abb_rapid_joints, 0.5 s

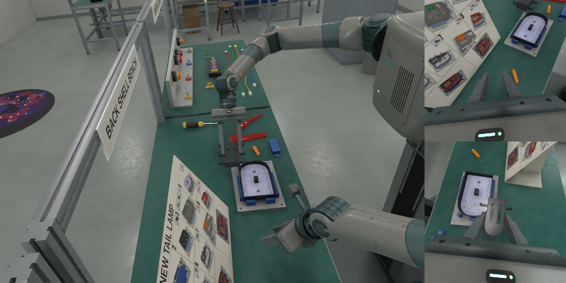R joints 76 45 -92 97 -78 53 -44, 620 -133 949, 3 56 -83, 100 -5 0, 55. L joints 104 69 -130 122 -102 29 2, 549 289 974, 36 -47 -81, -79 -61 0, 40. Torso joints 795. Base. Camera 671 804 1705, 2 -80 -60, -99 5 -10
T_ROB_R: MoveAbsJ [76.2,45.4,-91.7,97.3,-78.4,53.0,-43.6], vmax, fine, tool0;
T_ROB_R: g_MoveTo 54.9;
T_ROB_L: MoveAbsJ [104.1,69.3,-129.8,122.0,-102.1,28.7,2.3], vmax, fine, tool0;
T_ROB_L: g_MoveTo 39.7;
Set_torso [795.1];
Set_base [0.0,0.0,0.0];

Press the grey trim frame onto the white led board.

T_ROB_R: MoveAbsJ [76.5,36.2,-96.7,109.2,-94.9,47.3,-18.2], vmax, fine, tool0;
T_ROB_R: g_MoveTo 45.0;
Set_base [0.1,0.0,0.0];
